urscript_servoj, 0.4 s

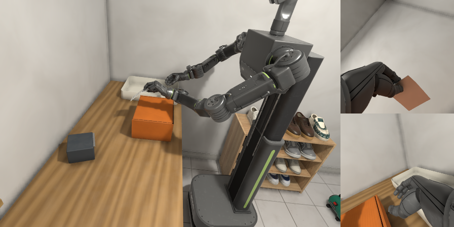R joints 0 67 -37 125 -17 -53 153, 476 -285 205, 67 48 -57, 58 -81 0, 25, tips 12 20 104, 17 58 105, 3 58 105, -10 58 102, -23 60 92. L joints 47 2 -86 67 -61 -70 111, 612 -92 238, 91 -7 -40, -40 3 -91, 0, tips 13 -35 104, 20 -43 106, 6 -44 105, -9 -36 47, -18 -35 43. Torso joints 860. Base. Camera 579 895 704, -10 -85 -52, -99 5 11
servoj([0.0028, 1.1623, -0.6513, 2.1786, -0.2971, -0.9233, 2.6710]) # right
rq_move(175) # right
set_thumb([0.012, 0.020, 0.104]) # right
set_index([0.017, 0.058, 0.105]) # right
set_middle([0.003, 0.058, 0.105]) # right
set_ring([-0.010, 0.058, 0.102]) # right
set_little([-0.023, 0.060, 0.092]) # right
servoj([0.8169, 0.0274, -1.5094, 1.1709, -1.0674, -1.2227, 1.9297]) # left
rq_move(255) # left
set_thumb([0.013, -0.035, 0.104]) # left
set_index([0.020, -0.043, 0.106]) # left
set_middle([0.006, -0.044, 0.105]) # left
set_ring([-0.009, -0.036, 0.047]) # left
set_little([-0.018, -0.035, 0.043]) # left
set_torso([0.860])
set_base([0.000, 0.000, 0.0000])

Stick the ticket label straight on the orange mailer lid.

servoj([0.0218, 1.1472, -0.6579, 2.1614, -0.2822, -0.9185, 2.6519]) # right
set_thumb([0.012, 0.021, 0.104]) # right
set_index([0.017, 0.059, 0.105]) # right
servoj([0.8209, 0.0199, -1.5077, 1.1441, -1.0654, -1.2094, 1.9455]) # left
set_thumb([0.016, -0.047, 0.100]) # left
set_index([0.018, -0.037, 0.103]) # left
set_middle([0.005, -0.039, 0.102]) # left
set_ring([-0.009, -0.035, 0.047]) # left
set_base([-0.072, -0.009, -0.0001])
